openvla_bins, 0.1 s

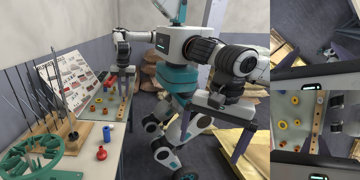R -65 23 811, -1 90 44, 100 5 -7, 26. L 213 168 418, -1 90 44, -83 -25 49, 128. Base. Camera 450, 1 -90 -44

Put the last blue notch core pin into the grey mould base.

128 133 130 128 128 128 52 128 128 128 128 128 128 255 128 128 128
